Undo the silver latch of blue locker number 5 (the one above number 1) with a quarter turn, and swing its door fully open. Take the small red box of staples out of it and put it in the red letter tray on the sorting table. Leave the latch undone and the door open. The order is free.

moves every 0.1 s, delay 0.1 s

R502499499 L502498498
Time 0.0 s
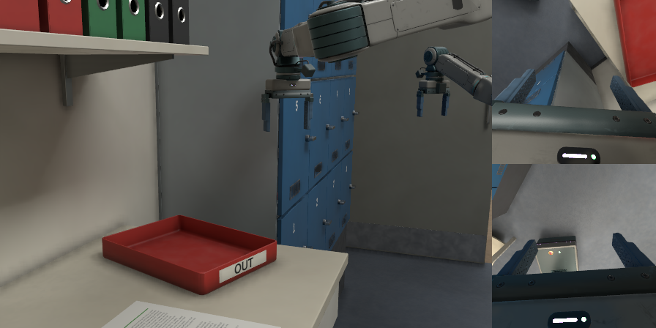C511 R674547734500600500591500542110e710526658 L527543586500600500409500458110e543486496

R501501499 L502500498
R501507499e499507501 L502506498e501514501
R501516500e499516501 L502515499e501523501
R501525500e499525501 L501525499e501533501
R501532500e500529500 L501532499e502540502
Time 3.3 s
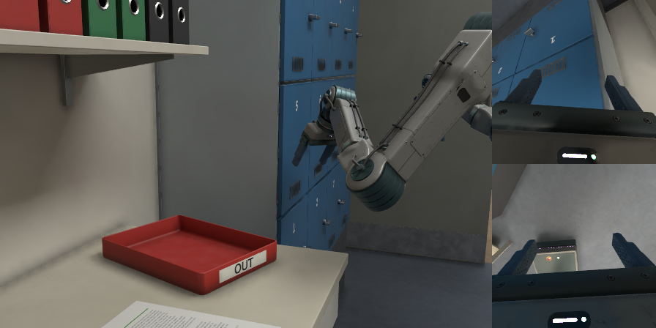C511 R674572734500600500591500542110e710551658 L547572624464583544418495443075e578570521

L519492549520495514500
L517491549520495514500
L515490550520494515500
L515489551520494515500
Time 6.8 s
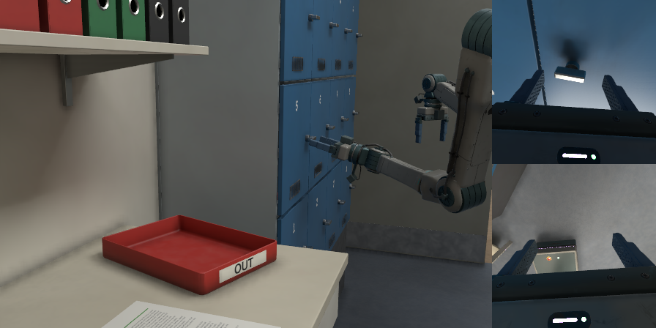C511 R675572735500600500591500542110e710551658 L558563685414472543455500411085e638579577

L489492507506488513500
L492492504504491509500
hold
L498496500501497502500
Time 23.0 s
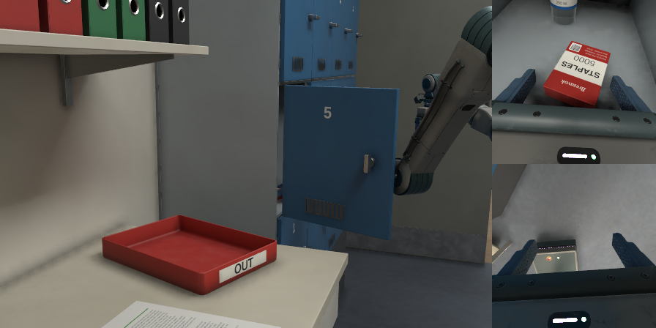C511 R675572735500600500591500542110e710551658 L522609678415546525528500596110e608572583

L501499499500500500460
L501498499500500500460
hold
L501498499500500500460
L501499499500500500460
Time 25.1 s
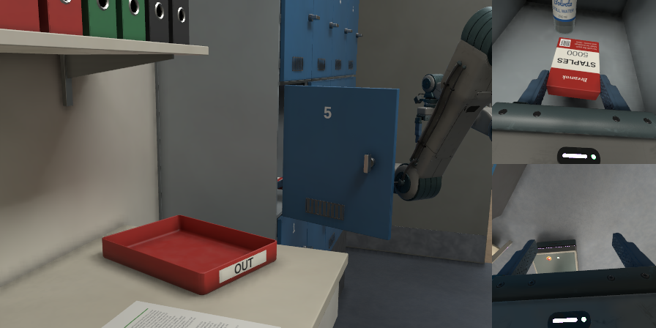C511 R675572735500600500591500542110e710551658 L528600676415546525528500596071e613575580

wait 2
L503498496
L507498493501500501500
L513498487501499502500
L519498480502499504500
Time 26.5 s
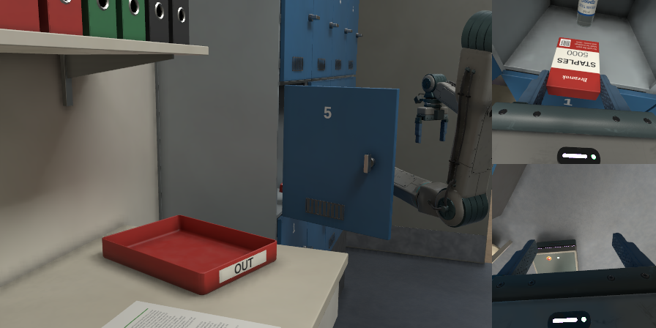C511 R675572735500600500591500542110e710551658 L551601651410534527527496596071e640587552

L539527445503500501500
L536533446503501500500
L534537446503501498500
L533539447503502498500
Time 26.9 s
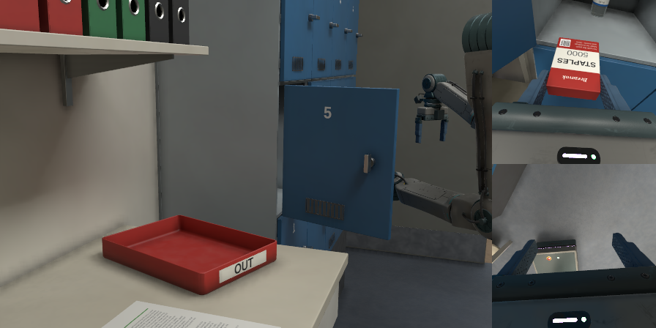C511 R675572735500600500591500542110e710551658 L563610634410532528527493596071e653587534

L532539446502501497500
L532539445502502497500
L532536444502501496500
L532533442502501496500
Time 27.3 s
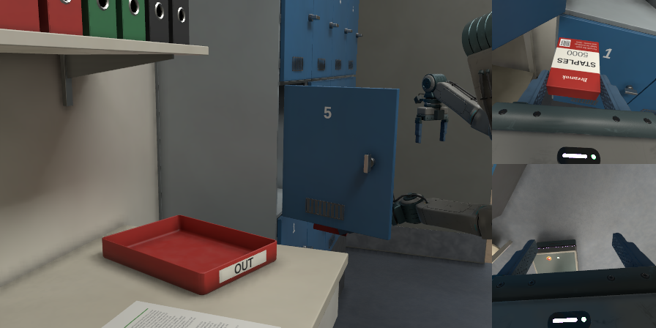C511 R675572735500600500591500542110e710551658 L573623616411535531529489595071e661583518

L532527439501501496500
L531521437500501496500
L530513434499500496500
L529505433498499497500
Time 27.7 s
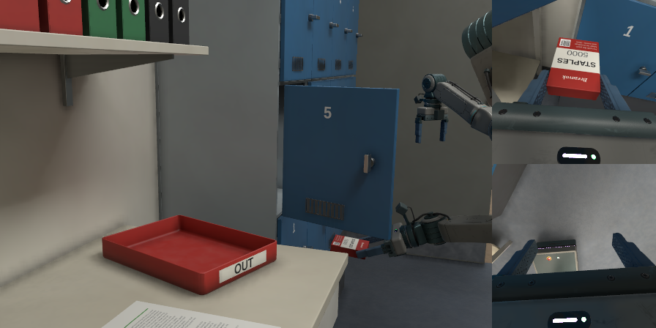C511 R675572735500600500591500542110e710550658 L583632597414539532529487595071e669576501

L528497431498499497500
L528491431498499497500
L526484431497498497500
L524478432497497498500
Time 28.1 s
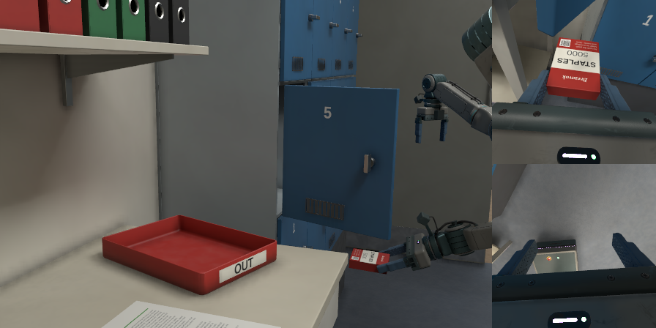C511 R675572735500600500591500542110e710550658 L592632575415543531528488595071e677564485

L520471435497497499500
L514463438497496501500
L502454446498496503500
L489448454498496505500
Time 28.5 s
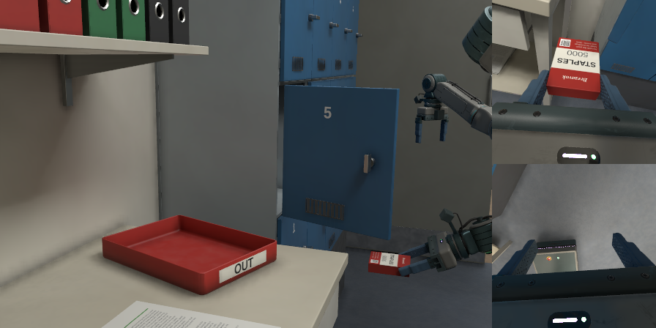C511 R675572734500600500591500542110e710550658 L598622554415545526525491597071e683548471

L472447466499495506500
L458450476499495507500
L445458487500495507500
L437466495500495506500
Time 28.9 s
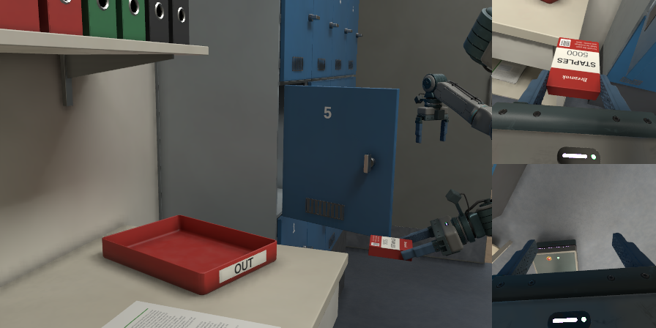C511 R675572734500600500591500542110e710550658 L590606543411540521520494598071e670542458

L431474502500495505500
L429479506499494505500
L428482509499494504500
L427484511499494504500
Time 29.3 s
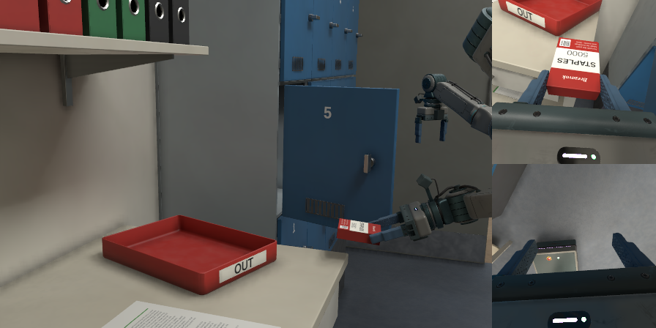C511 R674572734500600500591500542110e710550658 L568598543408535516515495599071e635546453

L427485512499494503500
L427486512499494503500
L428486513499494502500
L429487512499494501500
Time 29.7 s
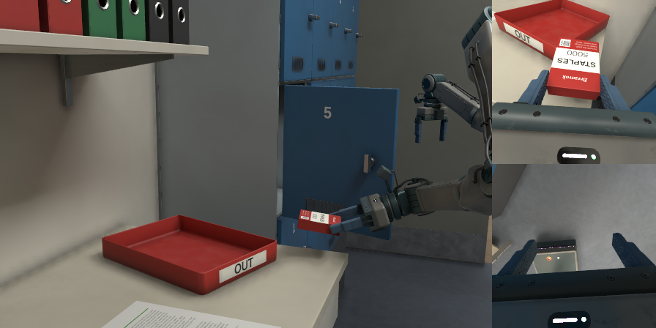C511 R674572734500600500591500542110e710550658 L545594547406533510509496599071e600544458

L434488511499494501500
L442489509499495500500
L456490507499496500500
L469491504
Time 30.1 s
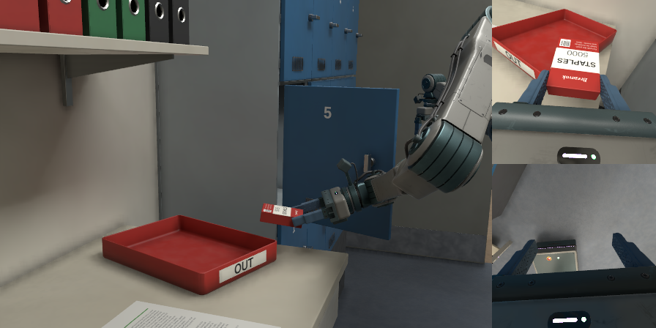C511 R674572734500600500591500542110e710550658 L524591551406533504504497600071e578536466

L483494502
hold
hold
hold
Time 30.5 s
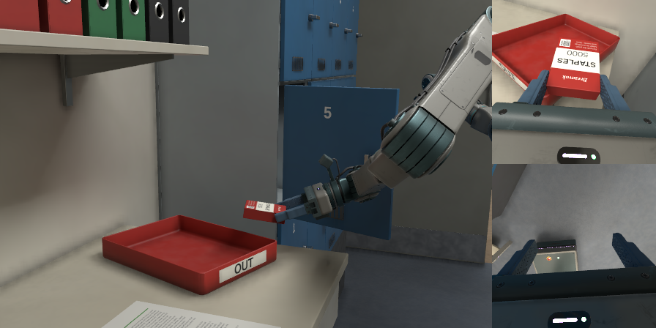C511 R674572734500600500591500542110e710551658 L517590552406533503502497600071e574534468

hold
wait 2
L502498500
hold
hold
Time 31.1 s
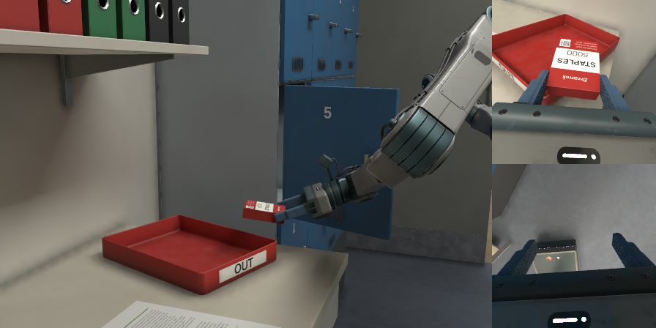C511 R674572734500600500591500542110e710550658 L517590552406533503502498600071e574534468

hold
L496498500500499500500
L489497500
L477496500499498500500
L465495501499497500500
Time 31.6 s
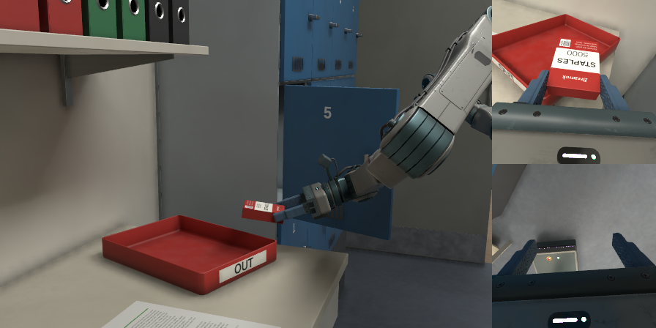C511 R674572734500600500591500542110e710550658 L515590552406533502501498600071e572533470

L451494500499496499500
L441494499499496499500
L436495497499497498500
L434497495499497497500
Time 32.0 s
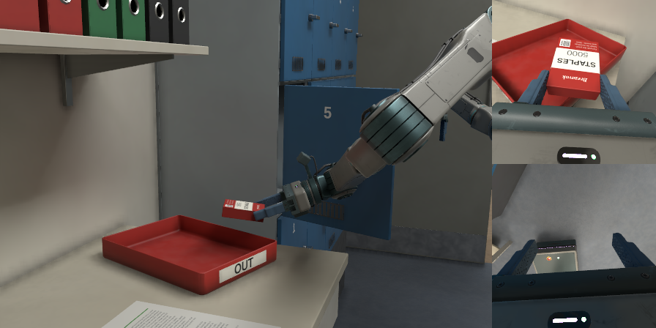C511 R674572734500600500591500542110e710550658 L499589553406535498497499600071e562526476

L434500491499498495500
L434503487500498495500
L438510483500500495500
L444516479500501495500
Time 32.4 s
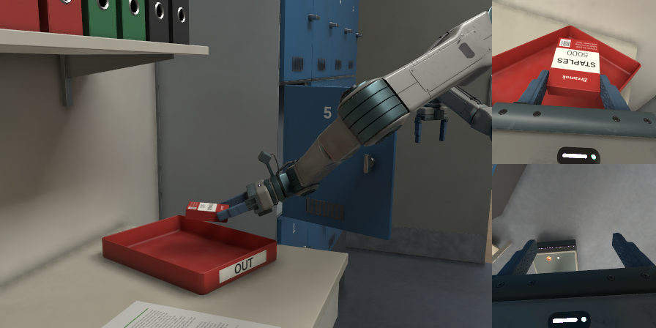C511 R674572734500600500591500542110e710551658 L478590550408539495495500600071e555521481

L454525476500503495500
L465531475501504496500
L477534477501504497500
L486533480500504499500
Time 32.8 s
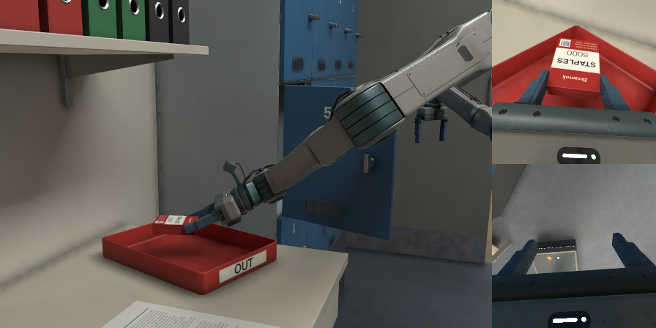C511 R674572734500600500591500542110e710551658 L462598543410544498498500600071e557527482

L493528484500504499500
L496523488
L498517491500503500500
L499513494500502500522
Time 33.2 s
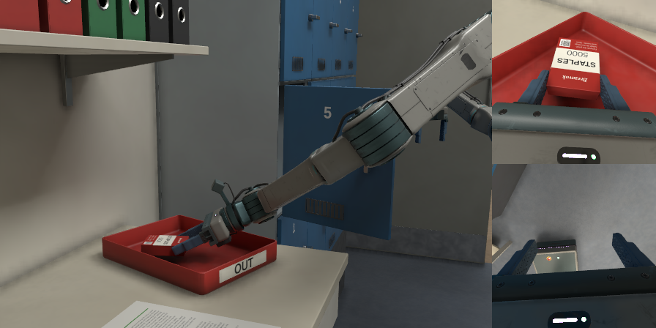C511 R674572734500600500591500542110e710551658 L458608538411546501501500600071e561534483

L500508495
L501504496
L502501498
hold
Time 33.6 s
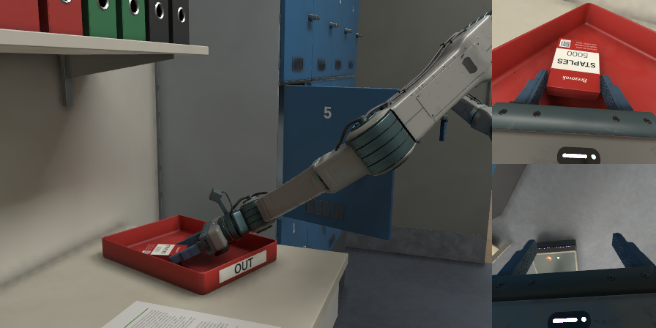C511 R674572734500600500591500542110e710551658 L458611537411546503503500600093e562536483

hold
hold
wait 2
L499494499500500501500
L496490499
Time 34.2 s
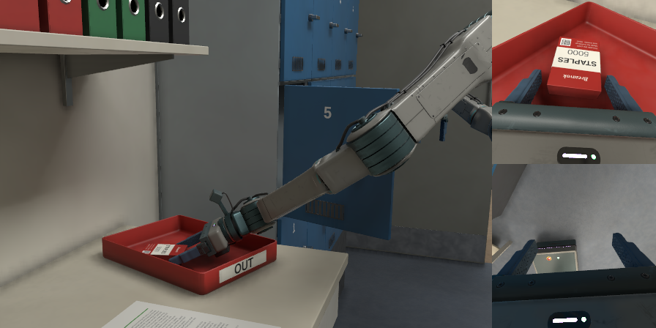C511 R674572734500600500591500542110e710551658 L458611537411545503503500600093e562536483

L492480500500500503500
L487471500500500504500
L483460501500500506500
L479451502500499507500
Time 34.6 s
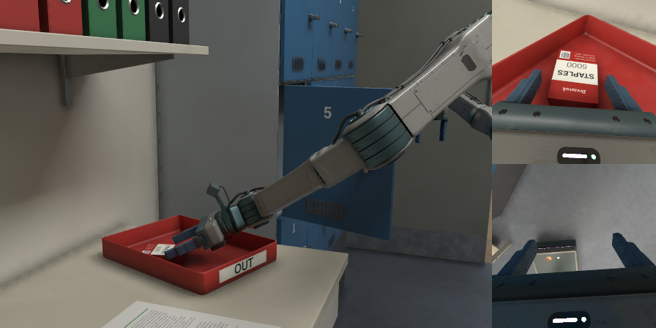C511 R674572734500600500591500542110e710551658 L454604537409542503503500600093e559531483

L478446505499498507500
L478446507499498507500
L483454506499498506500
L488466505500499505500
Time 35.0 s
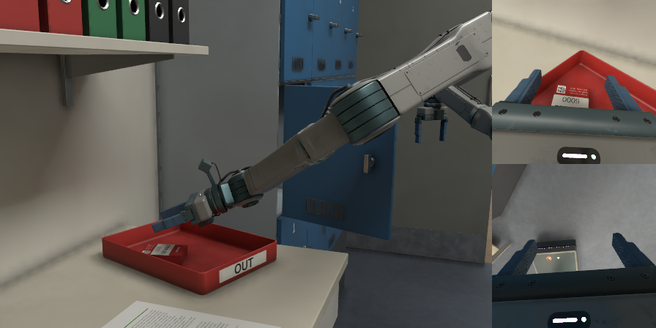C511 R674572734500600500591500542110e710551658 L447588539406535501501501600093e553520484

L494479502500499503500
hold
hold
hold
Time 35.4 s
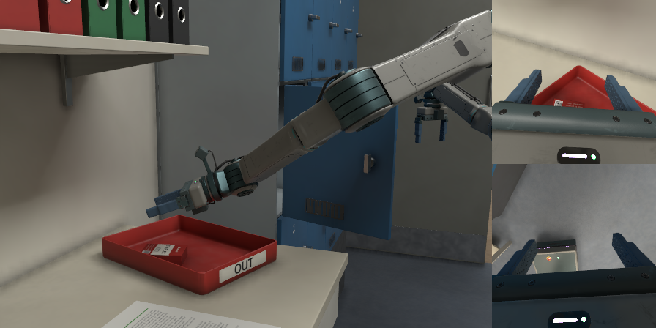C511 R674572734500600500591500542110e710551658 L445583540406533500500501600093e551516485

hold
hold
hold
L502497499
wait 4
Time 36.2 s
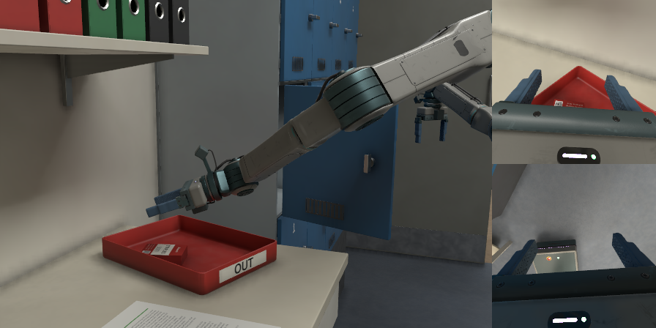C511 R674572734500600500591500542110e710551658 L445583540406533500500501600093e551516485

hold
hold
hold
hold
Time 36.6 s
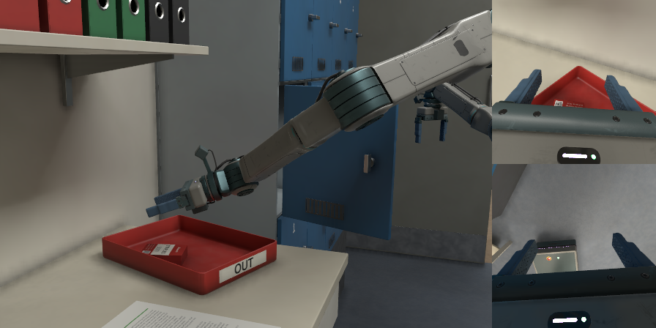C511 R674572734500600500591500542110e710551658 L445583540406533500500501600093e551516485

hold
hold
hold
hold
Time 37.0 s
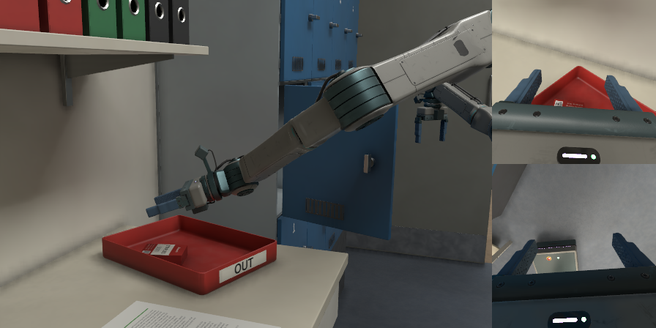C511 R674572734500600500591500542110e710551658 L445583540406533500500501600093e551516485

done
